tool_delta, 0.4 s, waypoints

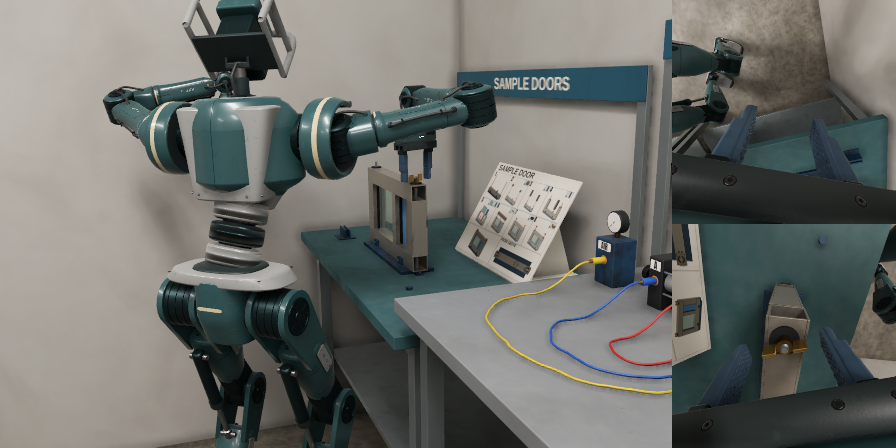R 204 273 1724, 0 100 0, -83 0 -56, 70. L -324 214 1925, 0 100 0, 25 0 97, 54. Base. Camera 546, -1 22 97, 100 4 0

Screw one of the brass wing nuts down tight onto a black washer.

R500500500500500500460 L500500500 B500500500
